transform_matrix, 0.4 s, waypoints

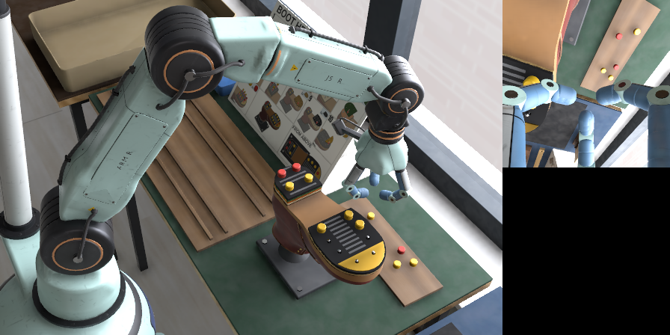R 480 -154 1046, 0 -1 -100, 99 -14 0, 25, tips 0 -21 132, 18 10 132, -17 10 132. Base. Camera -129 -738 1947, 35 60 -72, 86 -50 1
matrix: 0.141 0.990 0.001 0.480 0.990 -0.141 -0.006 -0.154 -0.006 0.002 -1.000 1.046; gripper: 0.025; thumb: 0.000 -0.021 0.132; index: 0.018 0.010 0.132; middle: -0.017 0.010 0.132
base: 0.000 0.000 0.000

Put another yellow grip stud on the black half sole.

matrix: 0.150 0.989 0.008 0.569 0.989 -0.150 0.002 -0.082 0.003 0.008 -1.000 0.949; thumb: 0.000 -0.020 0.132; index: 0.017 0.010 0.132
